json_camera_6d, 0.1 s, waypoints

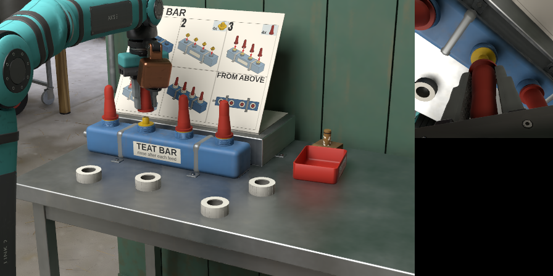R -147 -84 1609, 1 95 32, 91 -14 38, 29. Camera 583, -1 -95 -32
{"arm": {"position": [-0.147, -0.084, 1.609], "rotation": [-0.405, -0.287, 0.868, 0.914, -0.142, 0.379], "gripper": 0.029}}

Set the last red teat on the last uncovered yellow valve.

{"arm": {"position": [-0.148, -0.084, 1.613], "rotation": [-0.396, -0.294, 0.870, 0.918, -0.140, 0.371], "gripper": 0.028}}
